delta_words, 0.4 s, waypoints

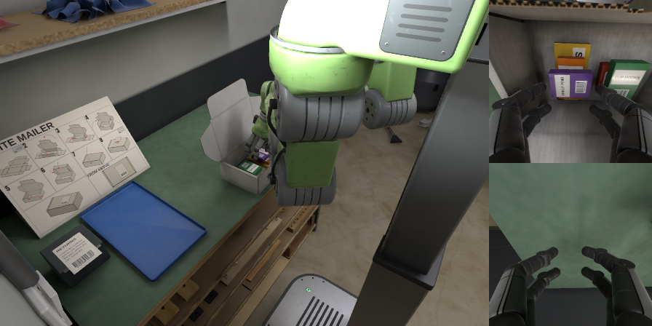R 160 602 1187, -33 91 24, -60 0 -80, 35, tips 18 -26 147, 18 25 146, -18 25 146, -18 -25 146. L 31 669 923, -20 97 14, -58 0 -81, 74, tips 18 45 147, 18 -45 147, -18 -39 146, -18 39 146. Base. Camera 727, -2 62 78, 100 4 0

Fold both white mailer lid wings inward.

R right 0i500500500m500500500r500500500 L left 5 up 57 near 20 tipaway 2 tipleft 2 close 15t500490500i500510500m500507501r500493501 B500500500
